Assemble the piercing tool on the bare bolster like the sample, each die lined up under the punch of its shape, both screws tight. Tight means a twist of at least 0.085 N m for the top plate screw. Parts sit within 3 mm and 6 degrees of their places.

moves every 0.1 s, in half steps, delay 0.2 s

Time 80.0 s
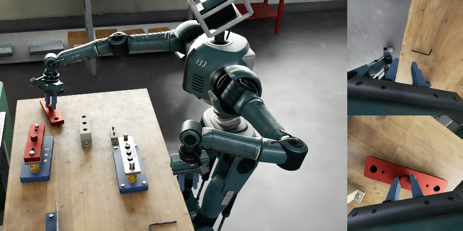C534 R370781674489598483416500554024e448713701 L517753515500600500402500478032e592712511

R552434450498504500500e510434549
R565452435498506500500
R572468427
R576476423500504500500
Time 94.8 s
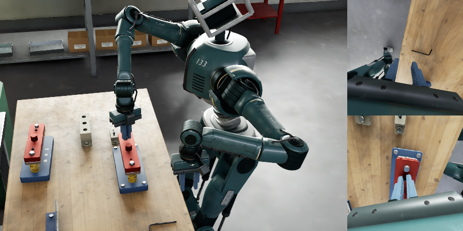C534 R462764595500600500588500548008e463670659 L517753515500600500402500478032e592712511

hold
R500500500500500500510
R500500500500500500507
hold
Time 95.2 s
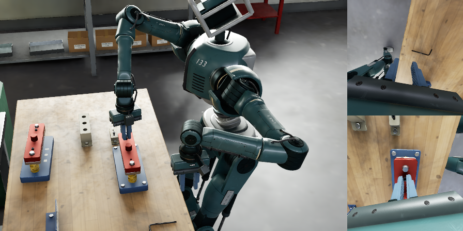C534 R462764595500600500589500546012e463670659 L517753515500600500402500478032e592712511

hold
R500500500500496500500
R500494500500484500500
R500490500500466500500
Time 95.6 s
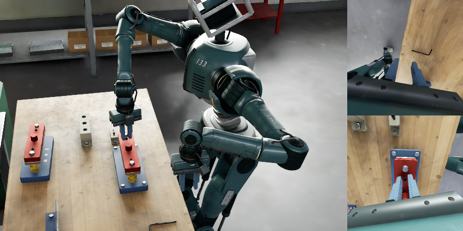C534 R462764595500600500589500546015e463670659 L517753515500600500402500478032e592712511

R500492500500432500500
R500496500500404498500
R500500500500390498500
R498500500500388500500
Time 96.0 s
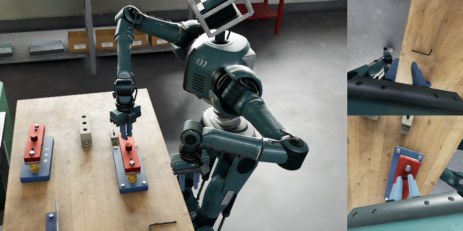C534 R462763595501600500560499580015e460673661 L518753515500600500402500478032e592712511

R500500500500386500500
R500500500500386500500
R500502500500386500500
R500500500500386500500
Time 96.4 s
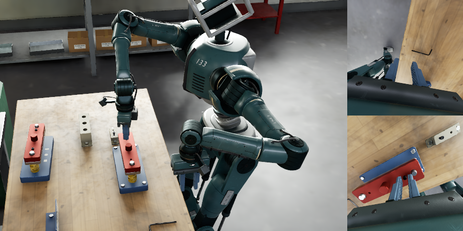C534 R462763595500600501482500598015e457678664 L517753515500600500402500478032e592712511

R500500500500386498500
R500500498500386498500e494516506
R500500498500388498500
R500500500500388500500
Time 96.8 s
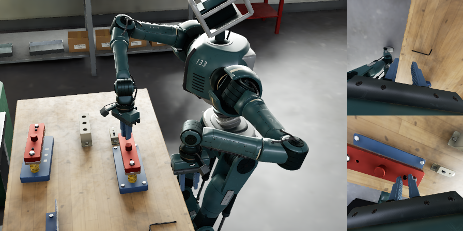C534 R462763595501600501416500554015e455683666 L517753515500600500402500478032e592712511

R500500500500386500500
R500500500500386498500
R500500500500386498500
R500500500500386500500
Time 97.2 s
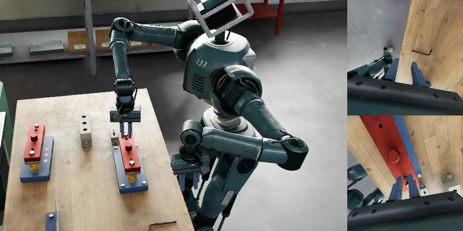C534 R462763595500600501403501476015e453687667 L517753515500600500402500478032e592712511

R500500500500386500500
R500500500500386498500
R500502500500388498500e498508502
R500500500500388500500
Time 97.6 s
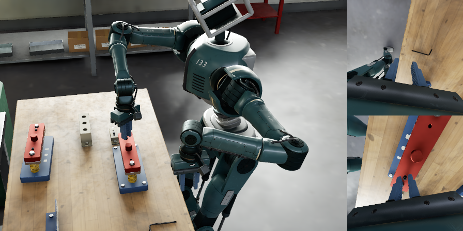C534 R462763595501600501452501412015e452691668 L517753515500600500402500478032e592712511

R500500500500386500500
R500500500500386498500
R500500500500386498500
R500500500500386500500
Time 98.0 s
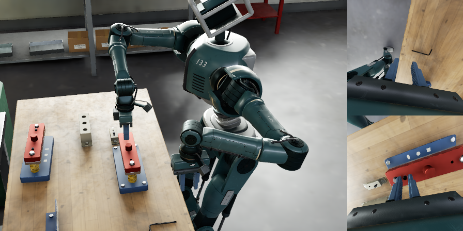C534 R462763595501600500531500405015e451693668 L517753515500600500402500478032e592712511

R500500500500386500500
R500502500500392500500
R498504500500422500500
R500508500500456500500
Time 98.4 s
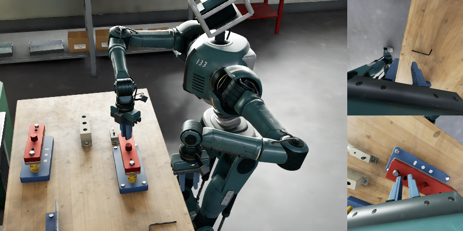C534 R462763595500600500590500456015e451696669 L517753515500600500402500478032e592712511

R500506500500482500500
hold
hold
R500500500500500500485
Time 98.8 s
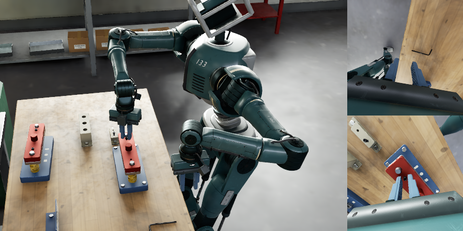C534 R462764595500600500597500476015e451697669 L517753515500600500402500478032e592712511

hold
hold
hold
R500500500500508500500
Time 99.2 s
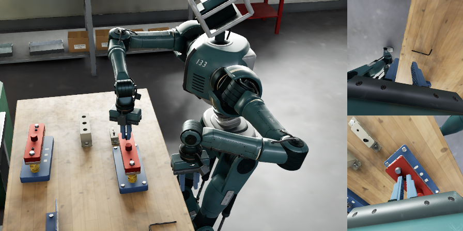C534 R462764595500600500597500476008e451697669 L517753515500600500402500478032e592712511

R500500500500546500500
R500500500500586500500e502488496
R500500500500608500500
R500500500500612502500
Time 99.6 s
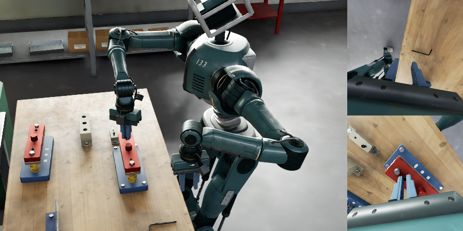C534 R462764595501600500585499447008e451696669 L517753515500600500402500478032e592712511

R500500500502612502500
R500500500500612500500e505484492
R500500500500614500500
R500500500500614502500
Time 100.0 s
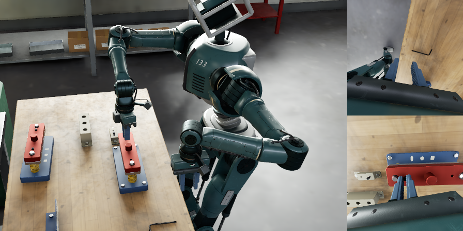C534 R462764595500600501520500402008e451694668 L517753515500600500402500478032e592712511

R500500500500612502500
R500500500500612500500
R500500500500614500500
R500500498500614502500
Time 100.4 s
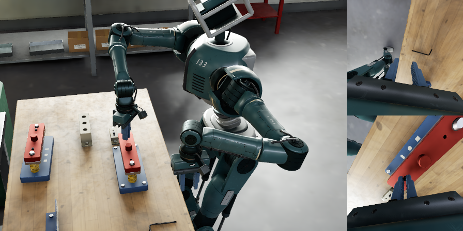C534 R462764595501600501443501418008e452691667 L517753515500600500402500478032e592712511

R500500498500612502500e506478494
R500500498500612502500
R500500498500612502500
R500500500498614502500
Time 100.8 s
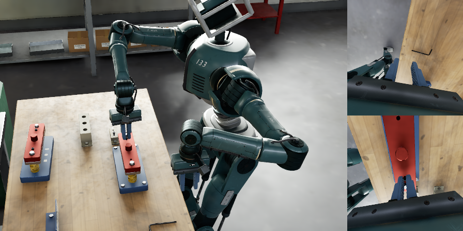C534 R462764595501600501401501486008e453688666 L517753515500600500402500478032e592712511

R500500500498614502500
R500500500500612502500e509478493
R500500500500612500500
R500500500500614500500
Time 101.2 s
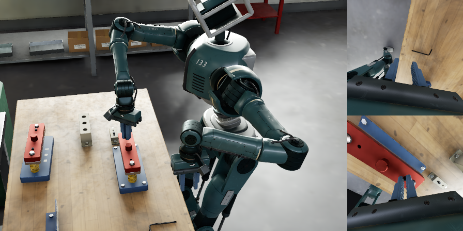C534 R462764595500600500422500562008e454684666 L517753515500600500402500478032e592712511

R500500500500614502500
R500500500502612502500e515472487
R500500500502612500500
R500500500500612500500
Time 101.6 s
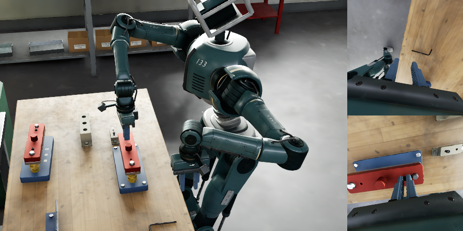C534 R462764595500600500492500600008e456680664 L517753515500600500402500478032e592712511

R500500500500612502500
R500500502500612502500
R500500502502614500500
R500500502502606500500
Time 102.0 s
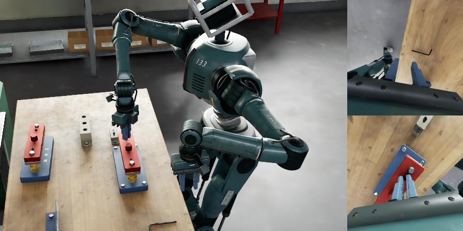C534 R462764595500600500566500575008e460674662 L517753515500600500402500478032e592712511

R500500502502568500500
R500500502500526500500
hold
hold
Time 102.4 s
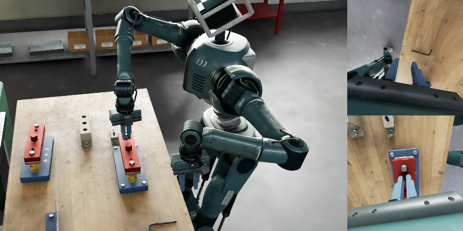C534 R462764595501600500594499533008e462671660 L518753515500600500402500478032e592712511

R500500502502500500510
R500500502502500500507
hold
hold
